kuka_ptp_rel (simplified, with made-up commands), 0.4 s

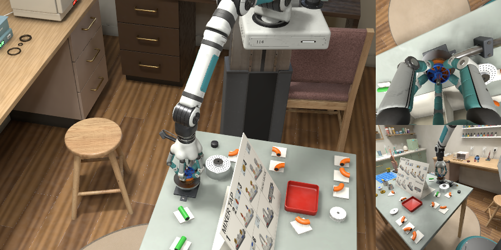R joints 33 63 75 1 42 -123, 582 -322 90, 0 0 -100, 1 100 0, 46, tips 0 -29 147, 29 -9 146, 19 26 147, -19 26 147, -31 -10 147. Torso joints 868. Base. Camera 1908 -345 1419, -76 2 -65, 2 100 0

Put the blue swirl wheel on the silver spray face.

PTP_REL {A1 0.07, A2 -3.12, A3 1.65, A4 -0.03, A5 1.46, A6 -0.03}
GRIP(30.3)
SET_thumb({thumb_x 0.0, thumb_y 1.2, thumb_z -0.1})
SET_index({index_x -2.1, index_y 1.0, index_z 0.0})
SET_middle({middle_x -1.1, middle_y -2.0, middle_z -1.1})
SET_ring({ring_x 2.0, ring_y -2.0, ring_z -1.1})
SET_little({little_x 2.0, little_y 1.1, little_z -1.1})
